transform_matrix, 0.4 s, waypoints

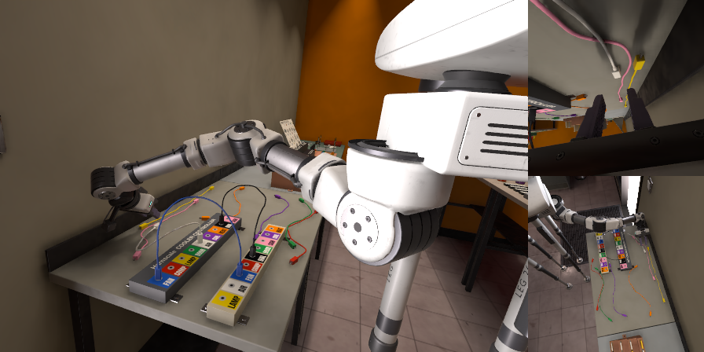R 778 -412 69, -12 -74 -66, 99 -15 -2, 32. Base. Camera 401 374 449, 4 -96 -27, -99 -6 8
matrix: 0.084 0.989 -0.122 0.778 0.659 -0.147 -0.737 -0.412 -0.747 -0.019 -0.665 0.069; gripper: 0.032
base: 0.000 0.000 0.000

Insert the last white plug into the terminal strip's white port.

matrix: 0.088 0.989 -0.118 0.777 0.638 -0.147 -0.756 -0.440 -0.765 -0.009 -0.644 0.041
